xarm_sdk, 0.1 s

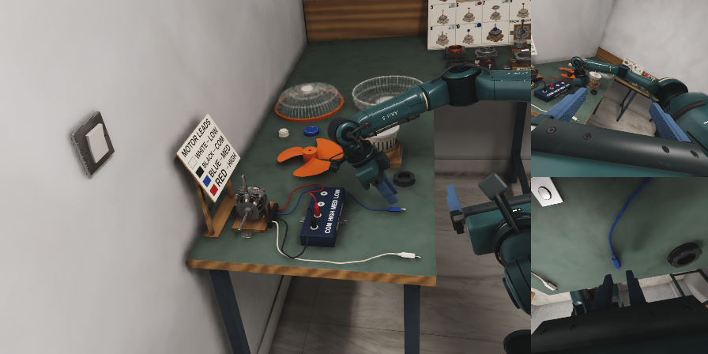R 460 -324 50, -50 6 -86, -13 -99 0, 24. L 358 81 347, -6 -99 -8, -97 4 23, 110. Base. Camera 567 686 781, 16 -83 -53, -98 -9 -16
right.set_servo_cartesian([460.3, -324.0, 50.0, 179.8, 30.1, -7.4])
right.set_gripper_position(184)
left.set_servo_cartesian([357.9, 80.7, 346.8, 109.5, -75.8, -22.6])
left.set_gripper_position(850)
base.move(0.0, 0.0, 0.0)

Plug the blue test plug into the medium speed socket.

right.set_servo_cartesian([460.3, -324.0, 44.0, 179.9, 30.1, -7.4])
base.move(-0.1, 0.0, 0.0)
